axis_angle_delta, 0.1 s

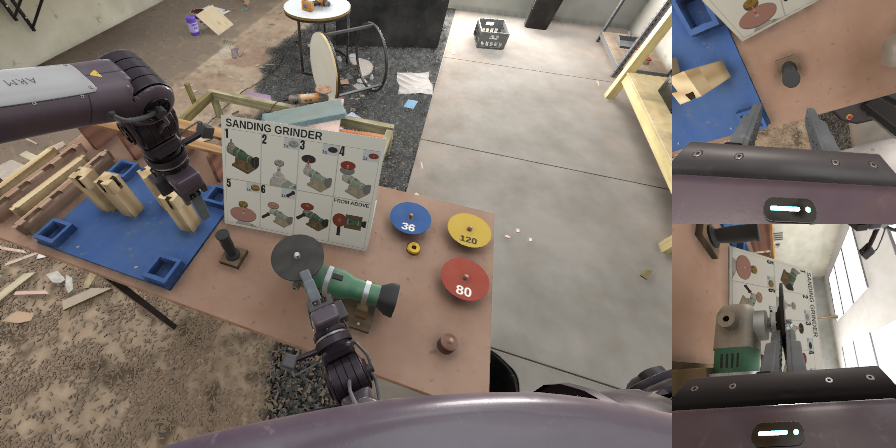R 421 3 153, 97 25 1, -1 0 100, 5. L 591 218 227, 0 0 -100, -78 -62 0, 52. Base. Camera 128 -11 723, 59 -10 -80, -16 -99 0

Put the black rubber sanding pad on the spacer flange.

right position: 0.0 0.0 -0.1; rotation: -0.54 -0.26 -0.80 0.1; gripper: 1.9
left position: 0.0 0.0 0.0; rotation: 0.96 0.27 -0.02 0.1
base: 0.0 0.0 0.0
